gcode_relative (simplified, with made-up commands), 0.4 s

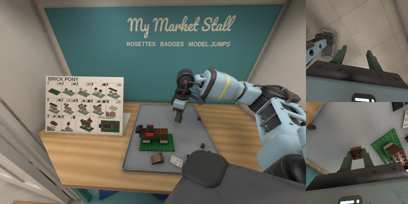R 390 -449 942, 0 -1 -100, -30 95 -1, 30. L -33 293 260, -32 0 -95, 1 100 0, 60. Base. Head -45 31. Camera 194 -64 1285, 61 -61 -52, -71 -71 0

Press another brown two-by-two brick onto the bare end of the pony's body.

T1 G91 G1 X-3.0 Y90.2 Z35.4 A0.4 B-0.2 C19.8 S0.4
